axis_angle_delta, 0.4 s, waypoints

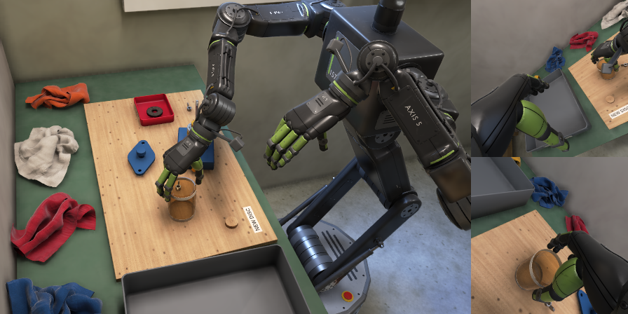R 573 104 111, 2 1 -100, 95 31 2, 82, tips 15 -2 124, 24 95 125, 6 95 125, -10 40 66, -21 39 60. L 401 304 371, 0 0 -100, -100 0 0, 96, tips 15 12 123, 21 -106 124, 4 -106 125, -13 -107 122, -28 -104 102. Base. Camera 778 849 926, -31 -67 -67, -94 34 9

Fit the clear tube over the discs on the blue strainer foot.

right position: 0.0 0.0 -0.4; rotation: -0.14 0.95 -0.29 0.2; gripper: 7.5; thumb: 0.0 0.6 0.0; index: 0.0 -0.6 0.0; middle: 0.0 -0.5 0.0; ring: 0.0 0.0 0.0; little: 0.0 0.0 -0.1
left position: 0.0 0.0 0.0; rotation: 0.97 -0.06 -0.22 0.1
base: -0.1 0.0 0.0
